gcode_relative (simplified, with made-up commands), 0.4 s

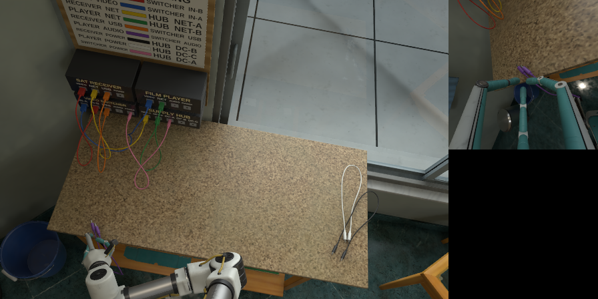R 358 178 49, 55 40 -73, -59 -43 -68, 15, tips 0 -15 199, 11 7 199, -11 7 199. Base. Camera 99 -202 1419, 45 -3 -89, 11 -99 8

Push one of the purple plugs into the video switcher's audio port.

G91 G1 X12.9 Y-2.0 Z-4.5 A-0.7 B0.8 C-1.2 S25.9
